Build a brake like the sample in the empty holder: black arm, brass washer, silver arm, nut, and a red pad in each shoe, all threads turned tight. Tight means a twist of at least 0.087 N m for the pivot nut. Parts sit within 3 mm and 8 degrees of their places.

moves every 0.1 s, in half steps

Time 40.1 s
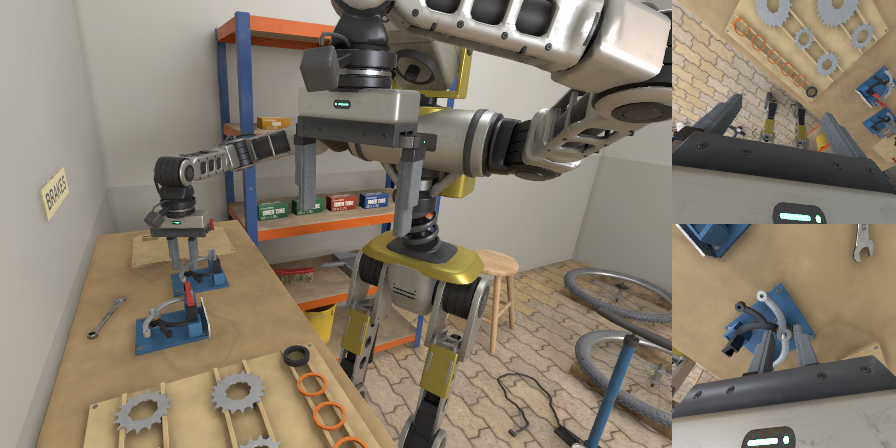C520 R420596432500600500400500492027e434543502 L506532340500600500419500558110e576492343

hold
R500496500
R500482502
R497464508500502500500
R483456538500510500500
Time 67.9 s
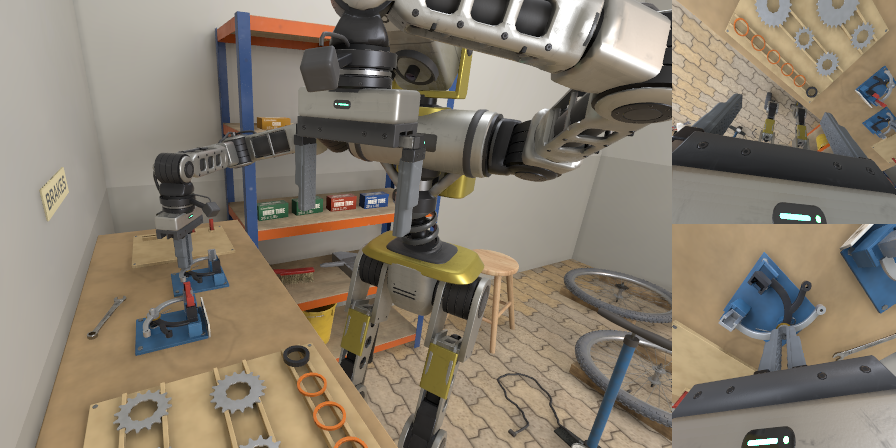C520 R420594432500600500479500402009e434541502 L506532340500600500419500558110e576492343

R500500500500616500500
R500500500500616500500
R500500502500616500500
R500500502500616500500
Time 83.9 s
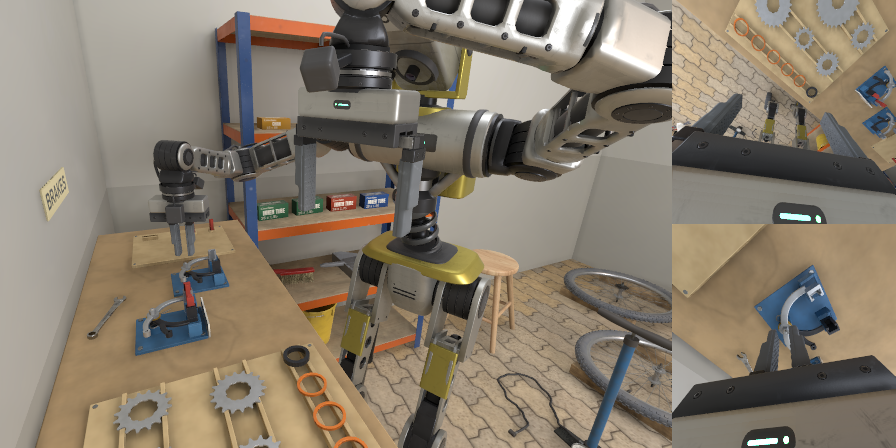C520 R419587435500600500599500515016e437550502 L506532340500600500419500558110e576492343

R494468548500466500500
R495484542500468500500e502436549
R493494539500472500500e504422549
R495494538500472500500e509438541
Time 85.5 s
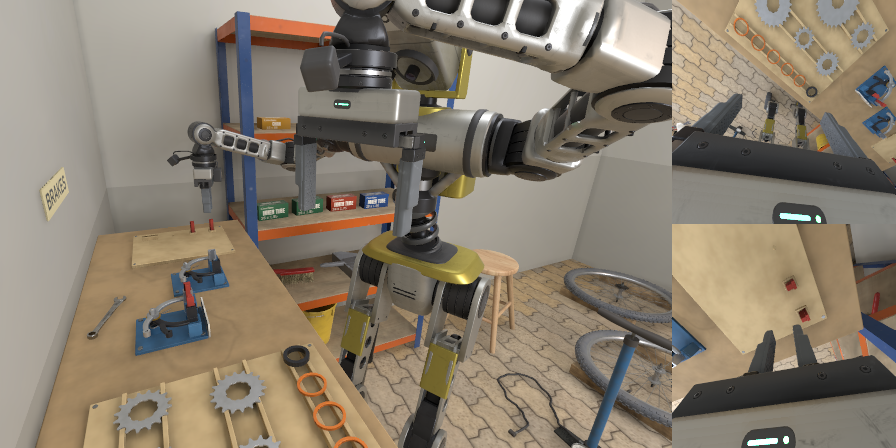C520 R410585502500600500472500596026e469549537 L506532340500600500419500558110e576492343

R490534561502454500500e525510507
R494534533500474500500
R496524514500488500500
R499512504
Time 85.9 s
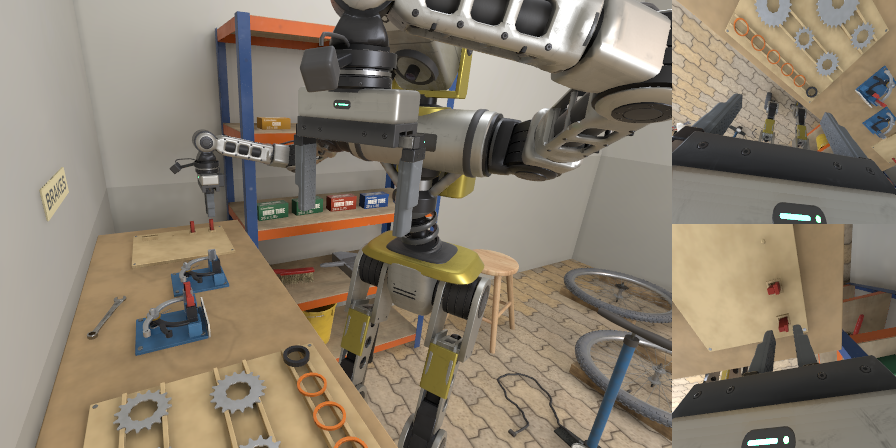C520 R408591509500600500455500589026e473550538 L506532340500600500419500558110e576492343

hold
hold
hold
R500512498
R500524498500498500500
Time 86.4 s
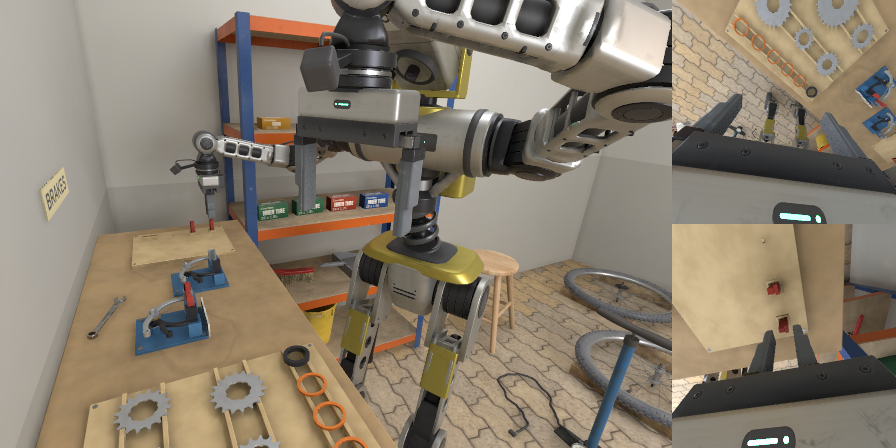C520 R408592509500600500455500589026e473551538 L506532340500600500419500558110e576492343

R500528500
R498526500
hold
R500504498
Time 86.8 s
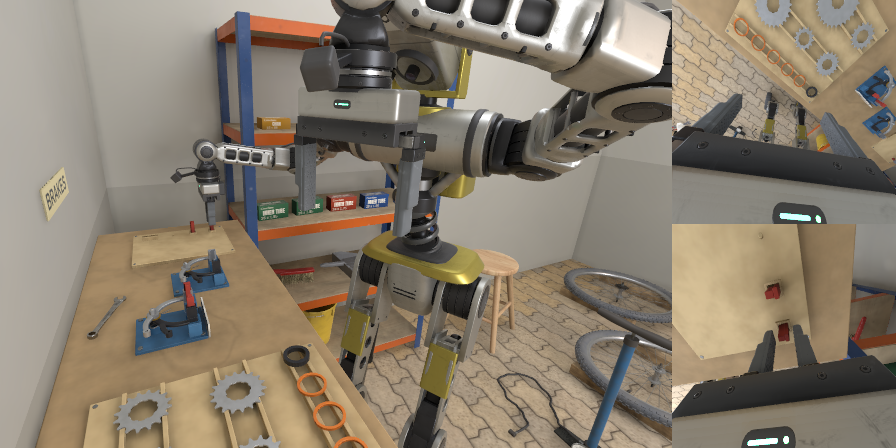C520 R408597509500600500454500589026e474552538 L506532340500600500419500558110e576492343

hold
R500500500500500500484
hold
hold
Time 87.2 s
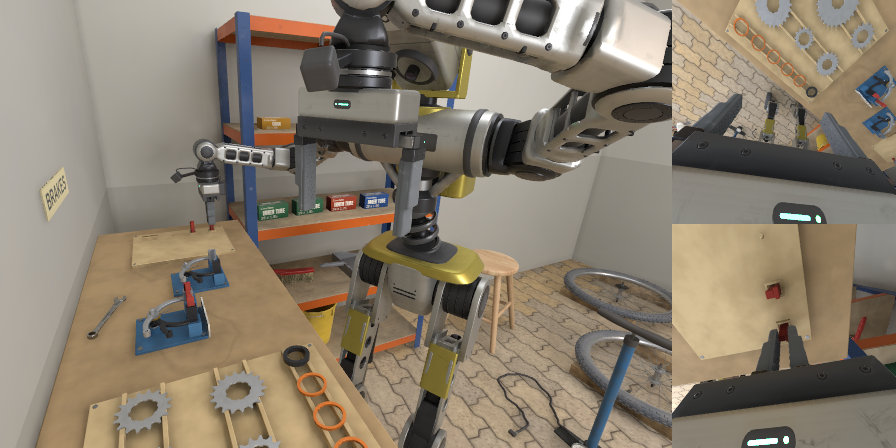C520 R408597509500600500454500589013e474552538 L506532340500600500419500558110e576492343

hold
hold
R500500500500500500497
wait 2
R500482498
R503464490
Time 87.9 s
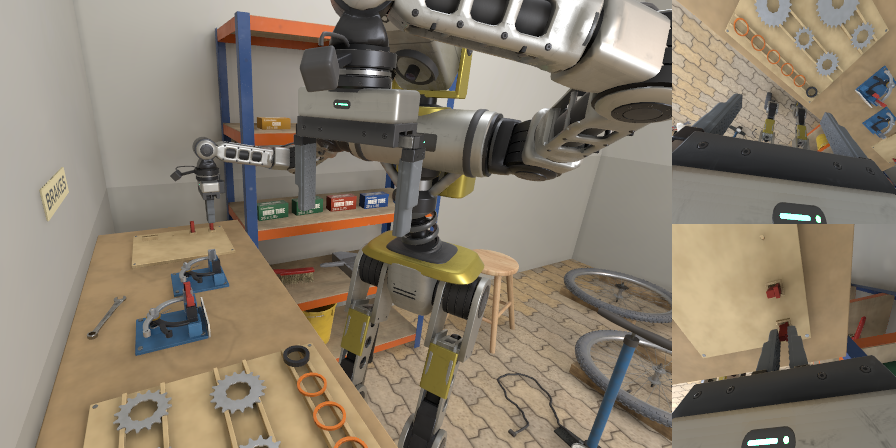C520 R408595508500600500454500589012e473551538 L506532340500600500419500558110e576492343

R515448460
R526444427
R533450405e465490487
R536462396e458486484
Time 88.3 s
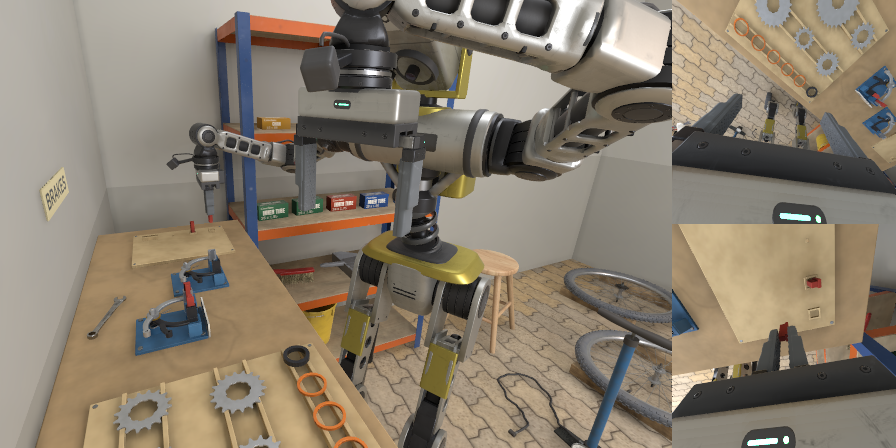C520 R414584492500600500454500589012e469550536 L506532340500600500419500558110e576492343

R539472390498500498500e450484479
R539476386e441478472
R539478386e434466467
R539480386498500498500
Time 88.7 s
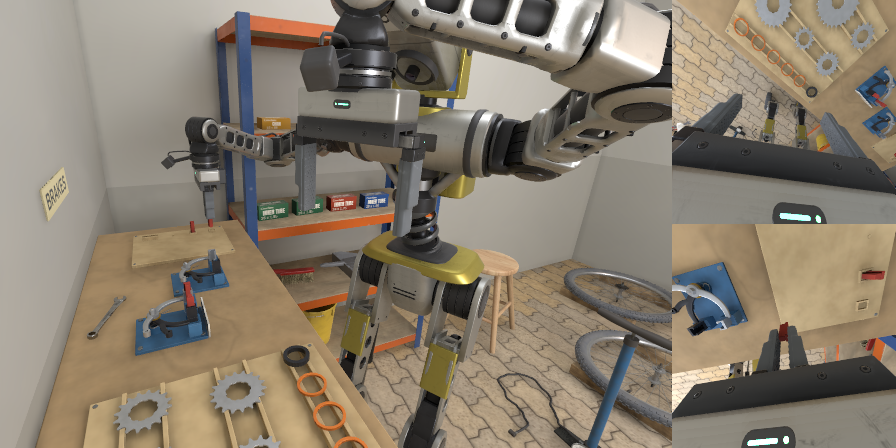C520 R422579468500600500454500589012e456545531 L506532340500600500419500558110e576492343

R539484388
R536492392
R530508409
R523524430
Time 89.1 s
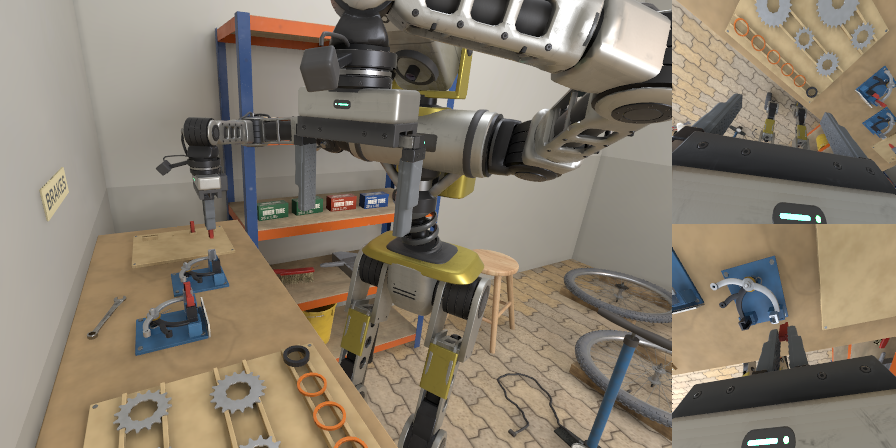C520 R430579448501600500454500589012e441529520 L506532340500600500419500558110e576492343

R513530459
R504528484
R500518498
hold
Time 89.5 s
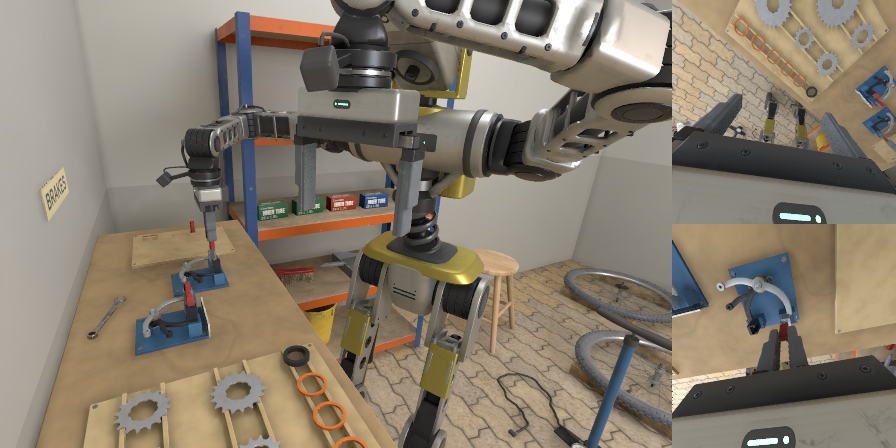C520 R431583444501600499454501589012e438523516 L506532340500600500419500558110e576492343

hold
hold
hold
R498500498
R497502496500498500500
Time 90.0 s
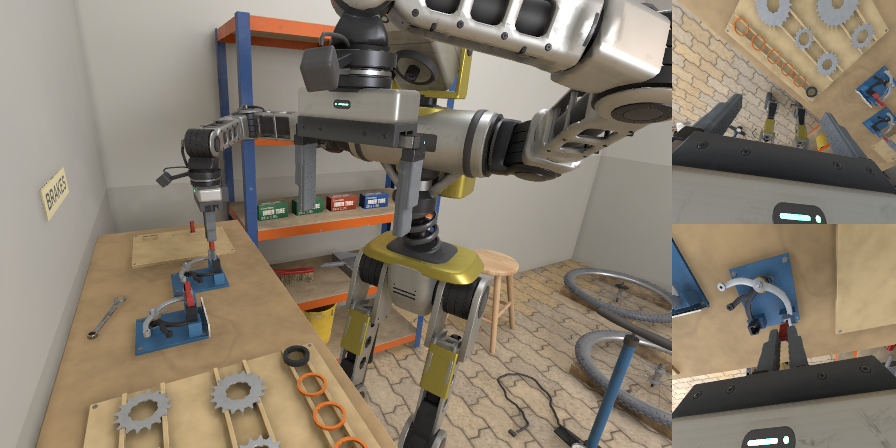C520 R431583444501600499454501589012e438523516 L506532340500600500419500558110e576492343

R499510496
R498518500
R500522502
R500528502
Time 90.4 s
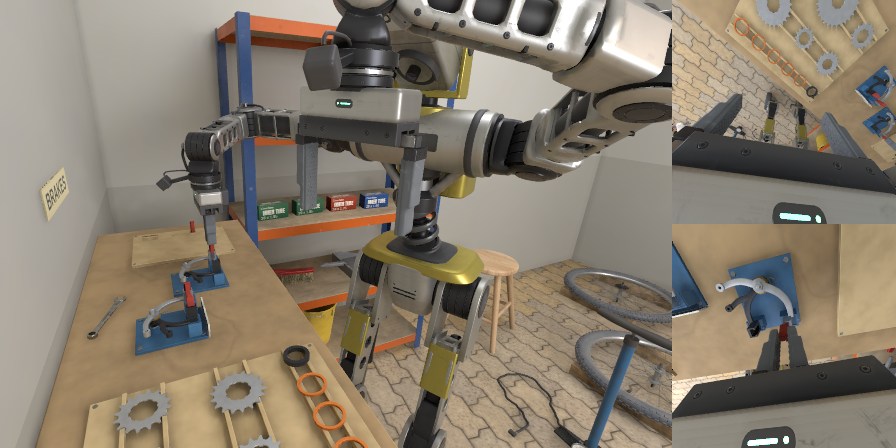C520 R431586444501600499454501589012e437522515 L506532340500600500419500558110e576492343

R498532500
R498518500
R498508498498500500500
hold
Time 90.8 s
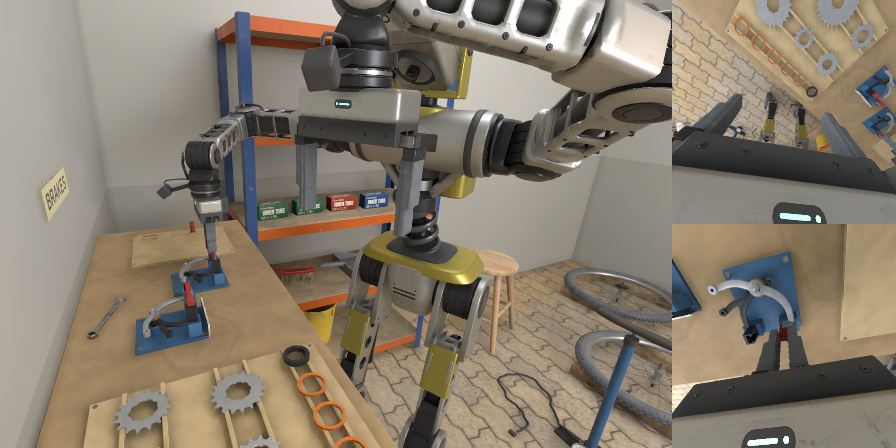C520 R430590444502600499453501589012e437522515 L506532340500600500419500558110e576492343

hold
hold
R500502500500500500509
hold
hold
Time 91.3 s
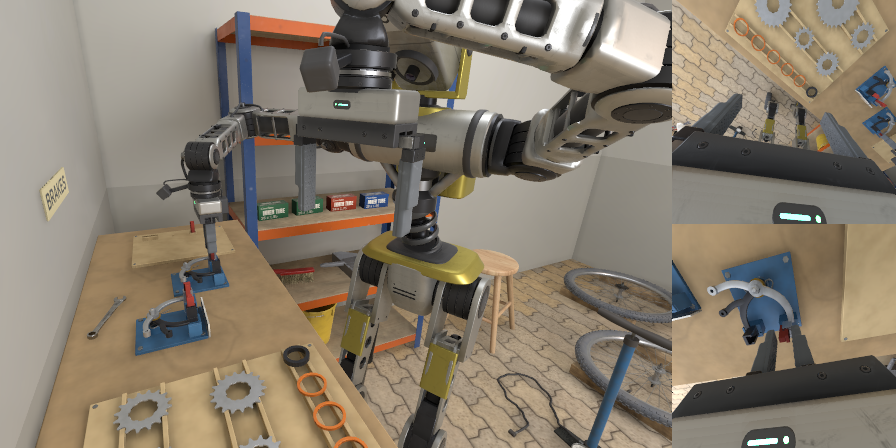C520 R430590444502600499454501589021e437522515 L506532340500600500419500558110e576492343

hold
R500488498
R500470498
R495452507
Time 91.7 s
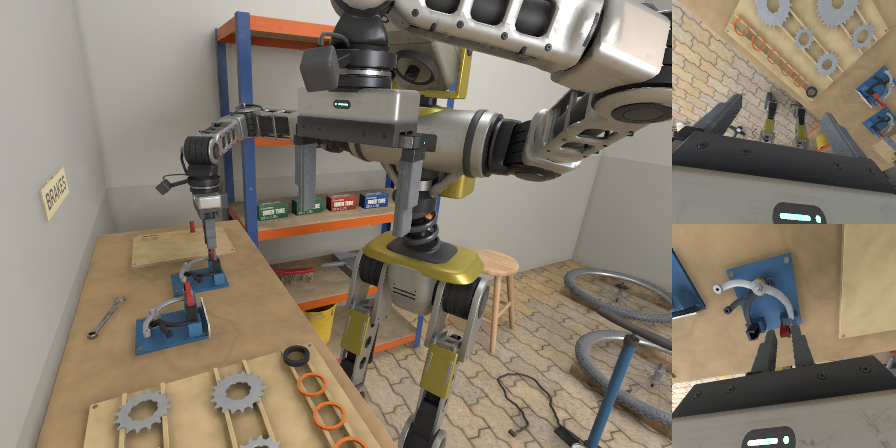C520 R430586444502600499454502589021e437522515 L506532340500600500419500558110e576492343

R487440524
R471448549e531552538
R453472581
R440496603502500500505
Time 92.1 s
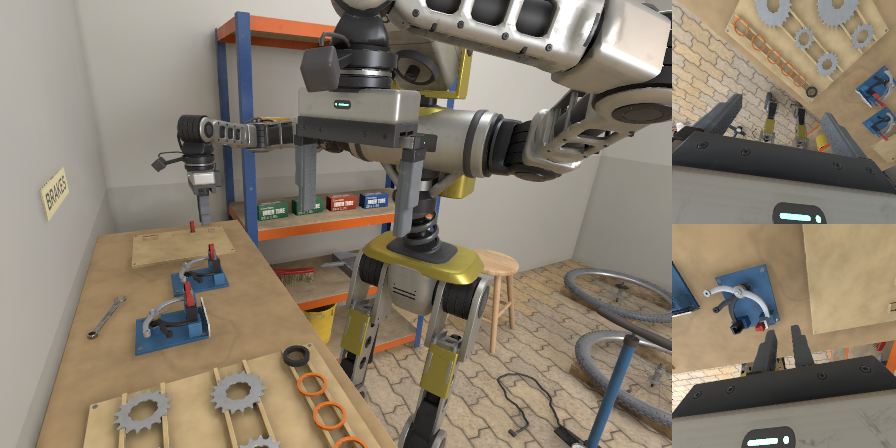C520 R423577457502600499454502589021e444533523 L506532340500600500419500558110e576492343

R437508611502502502500
R437514611e554546533
R437518611
R437520611
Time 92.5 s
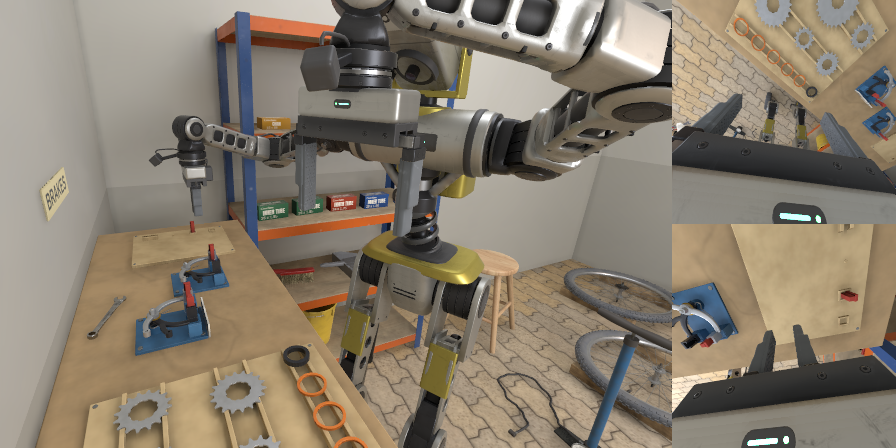C520 R410580480501600499454502589026e456545530 L506532340500600500419500558110e576492343

R437524609504500503500
R440530601
R448538588
R463542564e509494509
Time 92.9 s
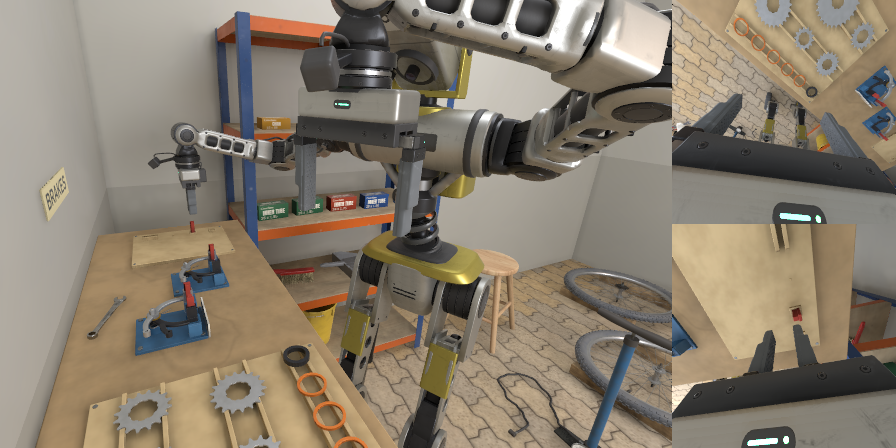C520 R399586500501600499455501589026e460547532 L506532340500600500419500558110e576492343

R479538536e505494507
R490528517e504502503
R495514505502502502500
R498504502
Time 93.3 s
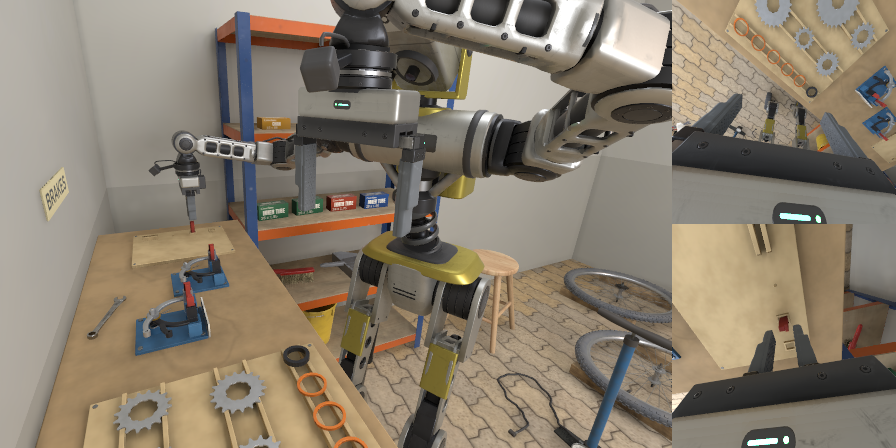C520 R397591503500600500455500589026e461547533 L506532340500600500419500558110e576492343

hold
hold
R498512500500498500500
R496524497
R496528497
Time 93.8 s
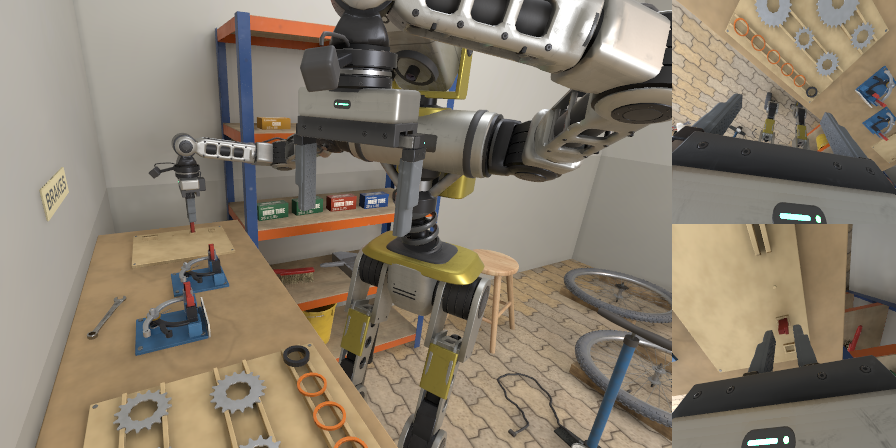C520 R396594503500600500454500589026e461548533 L506532340500600500419500558110e576492343

R500526500
hold
R500506500
hold
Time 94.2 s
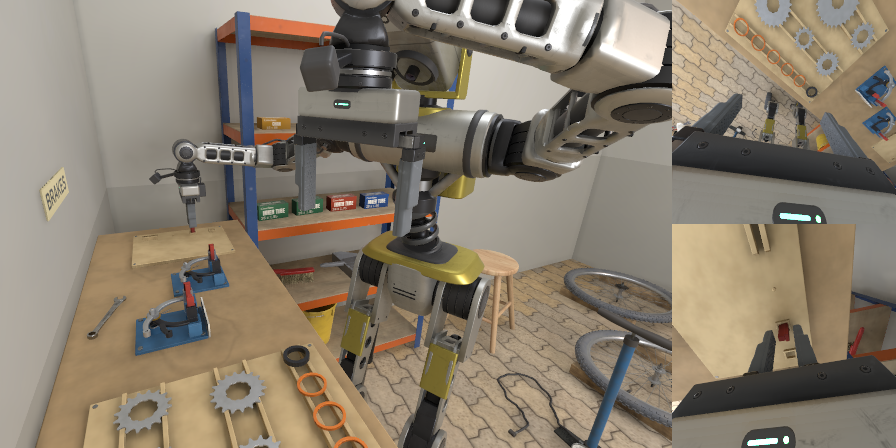C520 R396597503500600500454500589026e461548533 L506532340500600500419500558110e576492343

R500500500500500500483
hold
hold
hold
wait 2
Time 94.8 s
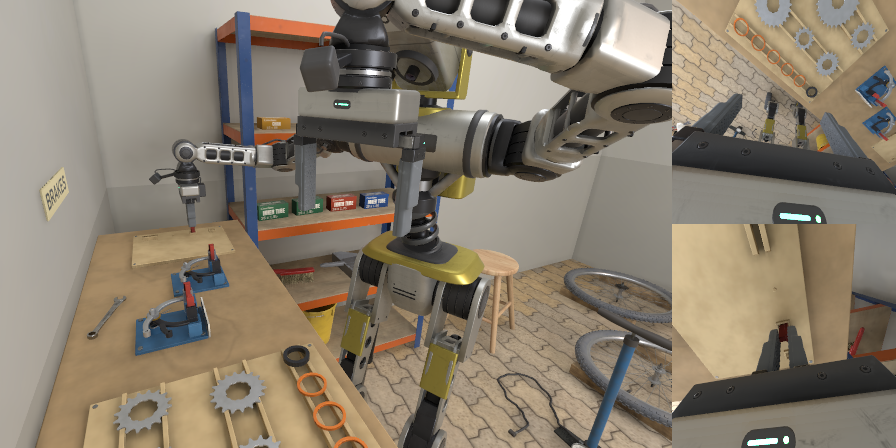C520 R396597503500600500454500589012e461548533 L506532340500600500419500558110e576492343

R500482498500498500500
R503462494500492500500
R513450476500468500500
R526450457500444500500
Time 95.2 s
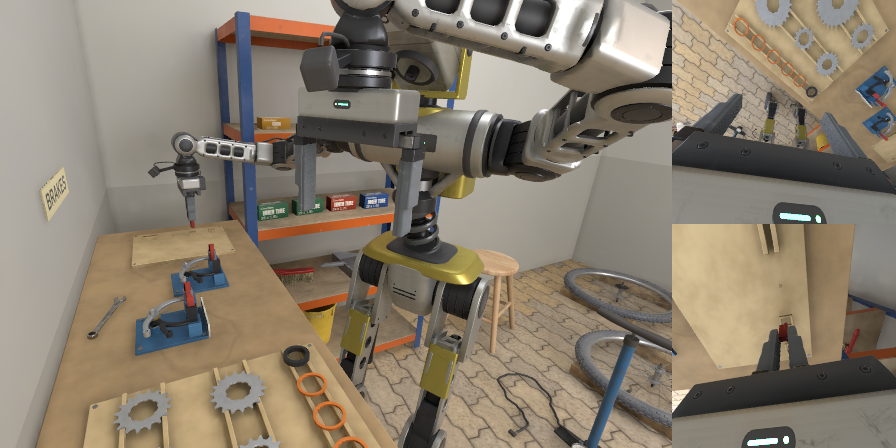C520 R397591500500600500445500584012e461547533 L506532340500600500419500558110e576492343

R534462444500426500500
R537476436500416500500e490480501
R537484434500414500500
R539488433500414500500
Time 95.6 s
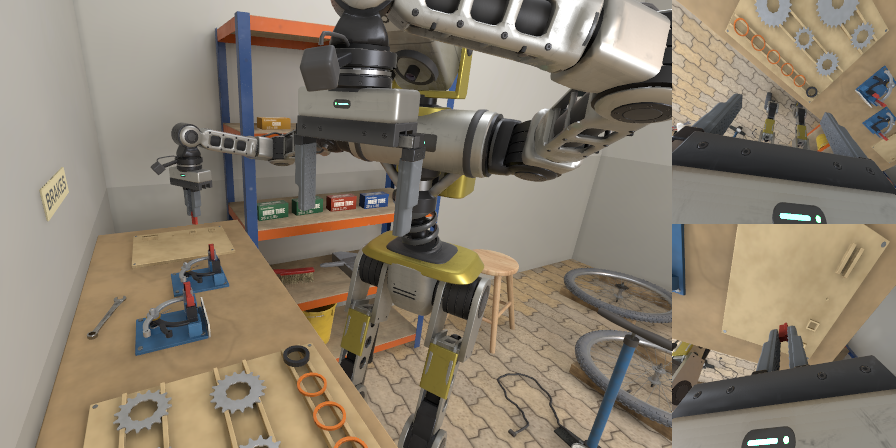C520 R405584487499600500408499539012e459544533 L506532340500600500419500558110e576492343

R539490433500412498500
R539488434500412498500
R539488434500414500500
R539488433498414500500e472472486
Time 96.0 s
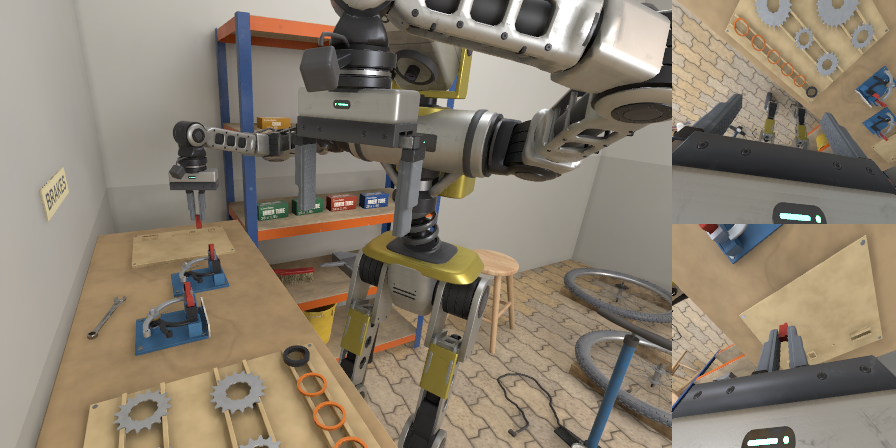C520 R413582473500600501403500475012e454540531 L506532340500600500419500558110e576492343

R539488433498412500500e468466482
R539488434500412500500
R537490434500414500500
R537490432500414500500
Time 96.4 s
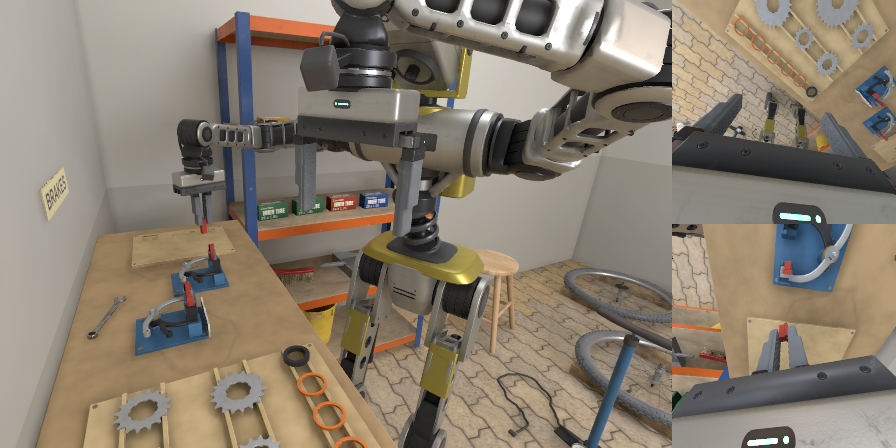C520 R422580459500600501438500421012e447533526 L506532340500600500419500558110e576492343

R539488433498414500500
R539488434498414500500
R539490434500414500500
R537496434500414500500
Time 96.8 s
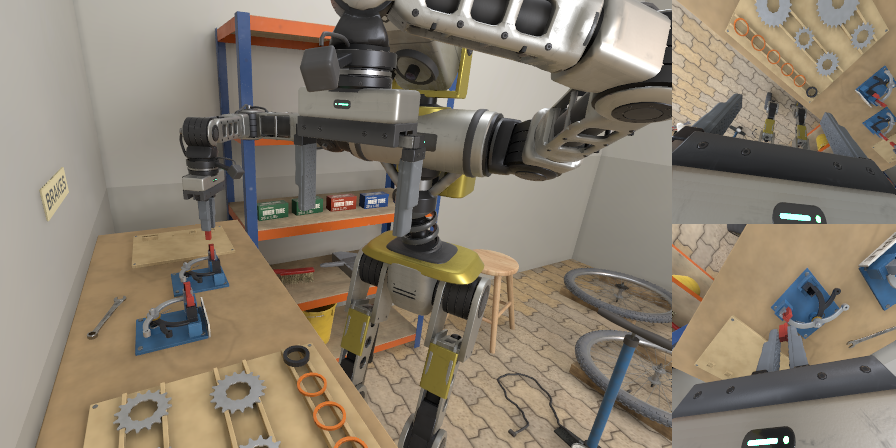C520 R430577445499600501498501400012e438522516 L506532340500600500419500558110e576492343

R534508442500422498500
R529520451500436498500
R518528468498460500500e485468458
R508530485498480500500e493484477
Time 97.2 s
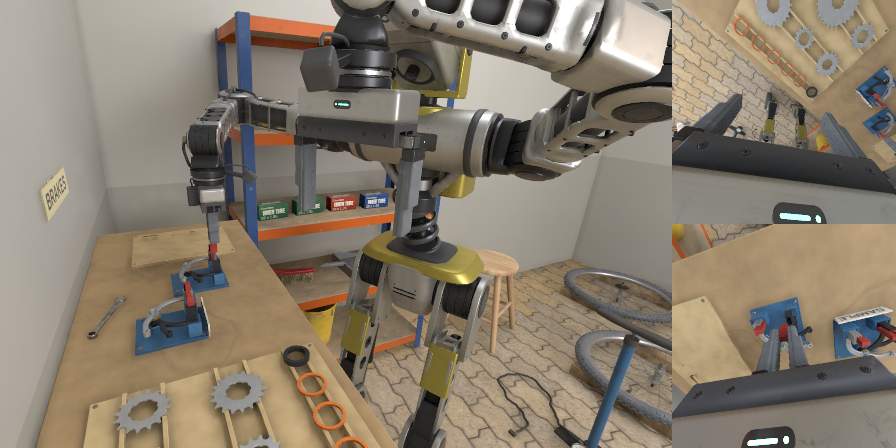C520 R436581434500600501544501410012e432511504 L506532340500600500419500558110e576492343

R501518496e499492496
R500506500
hold
hold
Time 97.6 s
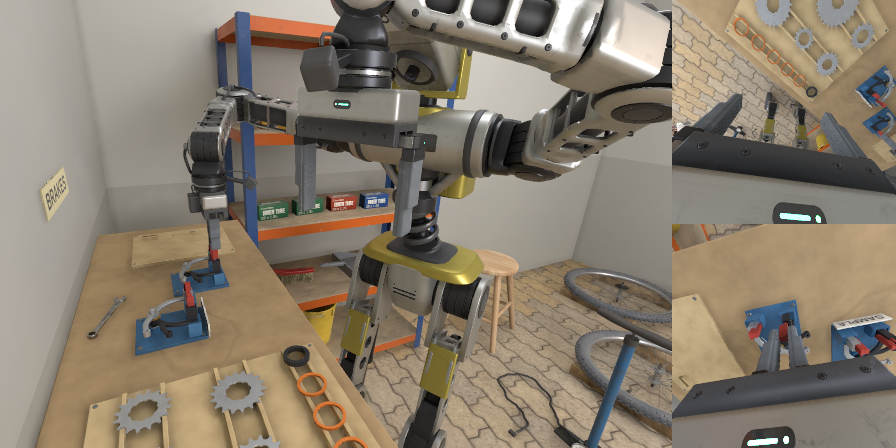C520 R436583433500600500546500411012e432510503 L506532340500600500419500558110e576492343

hold
R500500500498500498500
R500502500496500497500
R498510500
R500518500498500500500
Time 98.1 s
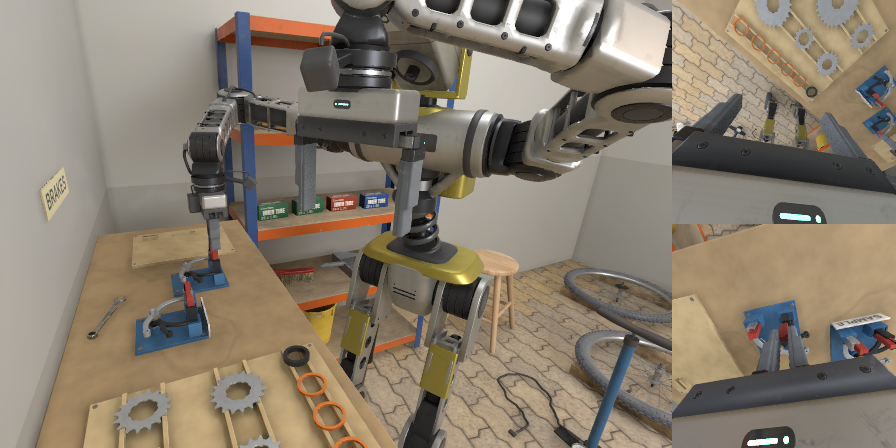C520 R436584433501600499546498411012e432511504 L506532340500600500419500558110e576492343

R500522500
R500524500
R500520500
R500516500e499492496
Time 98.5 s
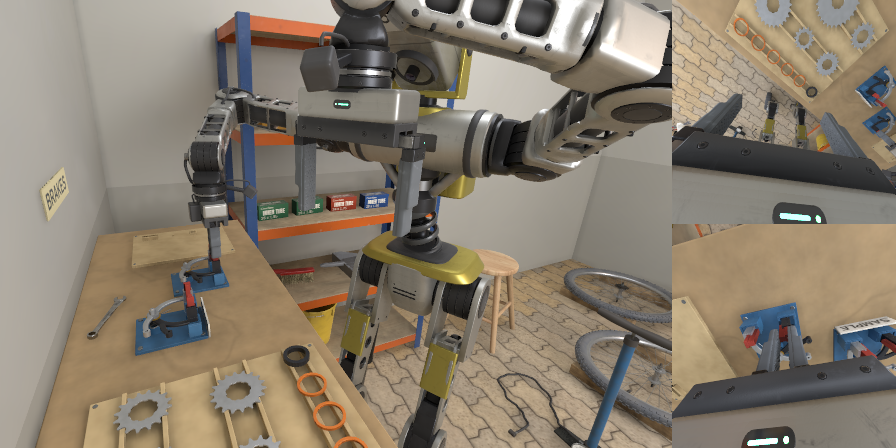C520 R436589433501600498546498411012e432511503 L506532340500600500419500558110e576492343

Re499492494
hold
hold
hold
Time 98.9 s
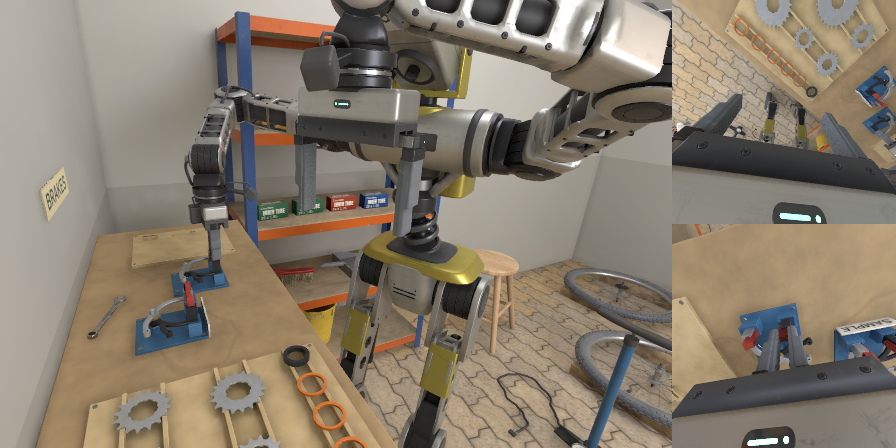C520 R436590433501600498546498411012e431510502 L506532340500600500419500558110e576492343

R500502502500500500509
hold
hold
hold
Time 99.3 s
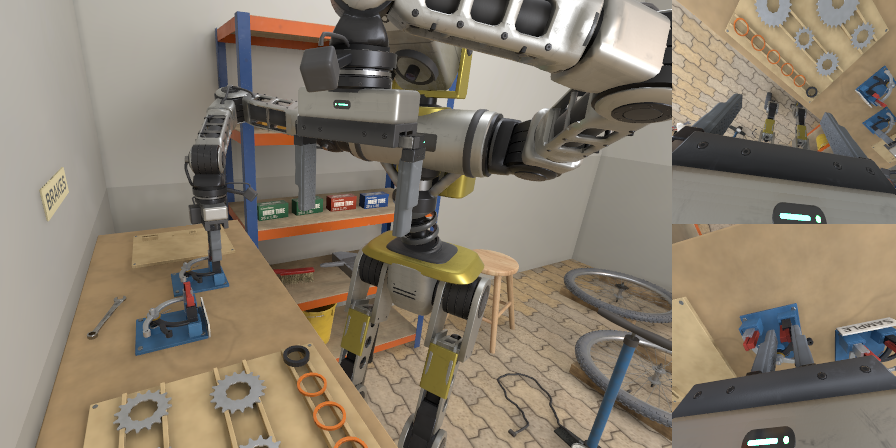C520 R436590434501600498546498411021e432510502 L506532340500600500419500558110e576492343

R500496498
R500482498
R498464500
R500436502
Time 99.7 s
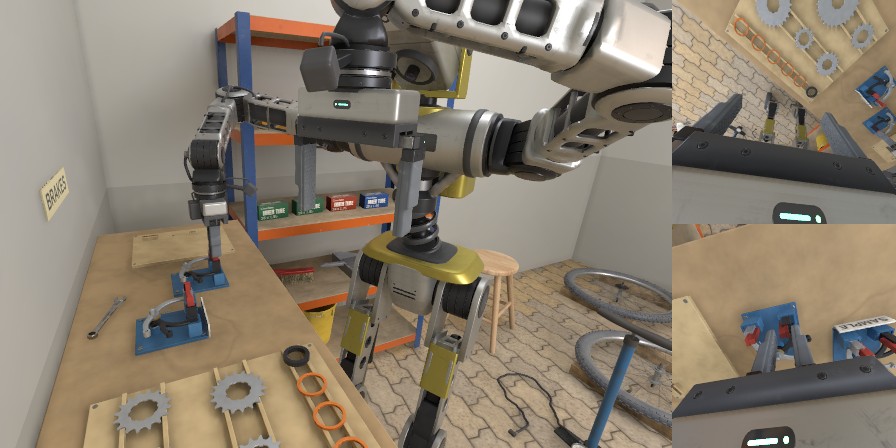C520 R436586433501600498546498411021e432510504 L506532340500600500419500558110e576492343

R500412500502500500539
R500400500
R500402500504500501500
R500426500
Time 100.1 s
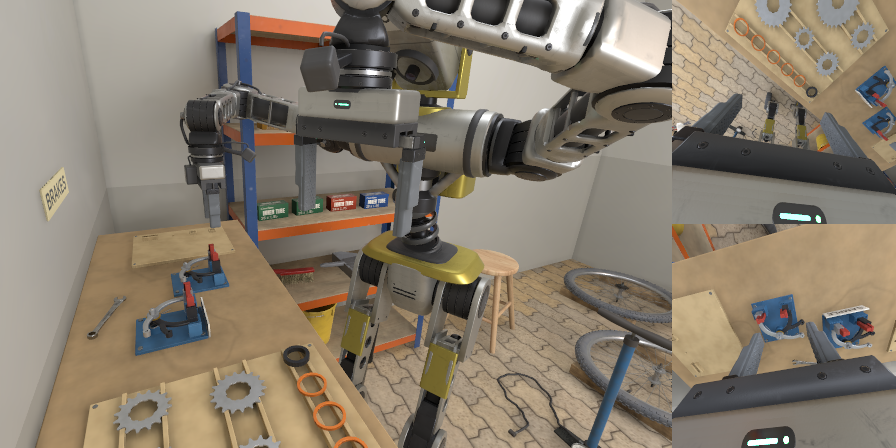C520 R436566434501600499546499411060e434507506 L506532340500600500419500558110e576492343

R500454500
R500480500
R500494500
hold
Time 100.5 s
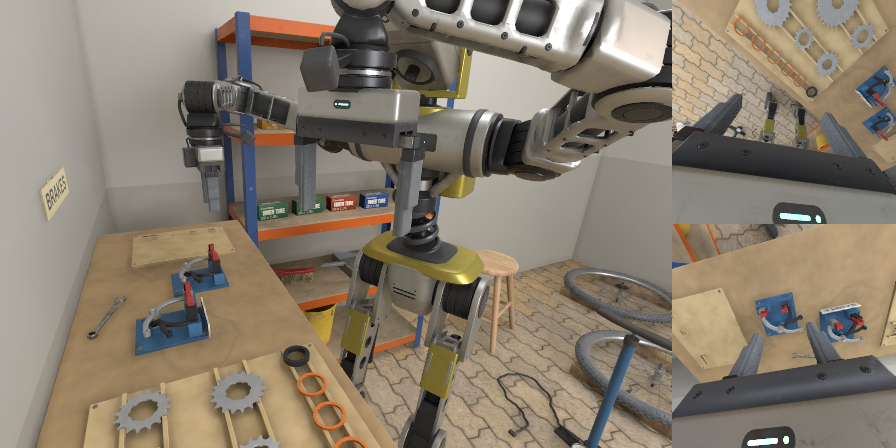C520 R436560434501600500546500411060e434505506 L506532340500600500419500558110e576492343

hold
hold
hold
hold
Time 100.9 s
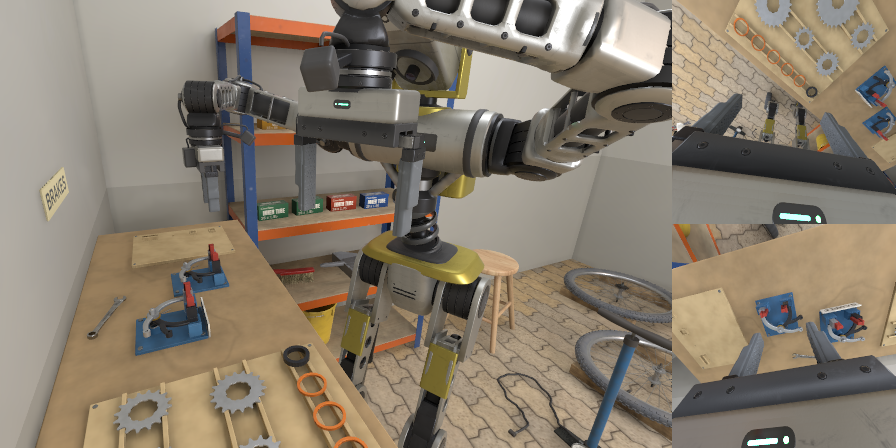C520 R436560434501600500546500411060e434505506 L506532340500600500419500558110e576492343

hold
hold
hold
hold
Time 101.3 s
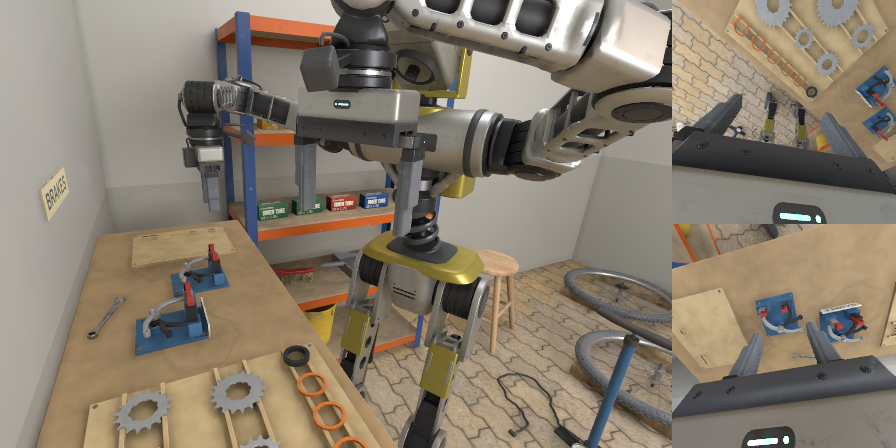C520 R436560434501600500546500411060e434505506 L506532340500600500419500558110e576492343

done
